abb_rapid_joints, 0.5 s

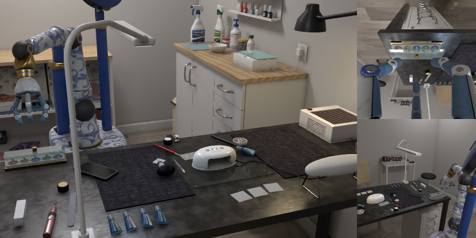R joints -15 -3 -61 97 13 65 -100, 402 -282 904, 42 -7 -91, 60 77 21, 70, tips 0 -43 147, 37 21 146, -37 21 146. Torso joints 229. Base. Camera 1844 -475 1418, -82 45 -35, 48 88 0
MoveAbsJ [-15.4,-2.8,-61.1,96.8,13.5,64.6,-99.9], vmax, fine, tool0;
g_MoveTo 69.6;
Set_thumb [0.0,-43.0,146.5];
Set_index [36.9,21.4,146.3];
Set_middle [-37.1,21.2,146.5];
Set_torso [228.7];
Set_base [0.0,0.0,0.0];

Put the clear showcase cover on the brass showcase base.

Stop;
